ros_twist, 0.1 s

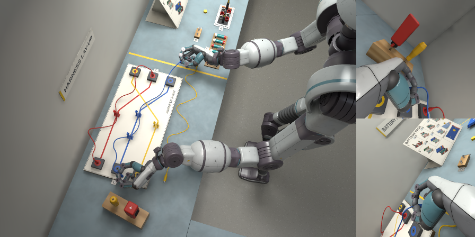R 641 -74 100, 74 62 -26, 59 -78 -20, 0, tips 23 48 134, 34 61 135, 9 56 79. L 749 552 93, 97 5 -25, 10 -98 19, 0, tips 22 -47 133, 28 -66 137, 9 -56 78. Base. Camera 453 852 1495, 8 -41 -91, -96 -27 4

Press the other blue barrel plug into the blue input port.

right_twist: {linear: {x: 0.000, y: 0.000, z: 0.000}, angular: {x: 0.00, y: 0.00, z: 0.00}}
right_gripper: {position: 0.000}
right_thumb: {thumb_x: 0.000, thumb_y: 0.000, thumb_z: 0.000}
right_index: {index_x: 0.000, index_y: 0.000, index_z: 0.000}
right_middle: {middle_x: 0.000, middle_y: 0.000, middle_z: 0.000}
left_twist: {linear: {x: 0.119, y: -0.069, z: -0.015}, angular: {x: 0.06, y: 0.02, z: -0.03}}
left_gripper: {position: 0.000}
left_thumb: {thumb_x: 0.000, thumb_y: 0.000, thumb_z: 0.000}
left_index: {index_x: 0.000, index_y: 0.000, index_z: 0.000}
left_middle: {middle_x: 0.000, middle_y: 0.000, middle_z: 0.000}
cmd_vel: {linear: {x: 0.000, y: 0.000}, angular: {z: 0.00}}
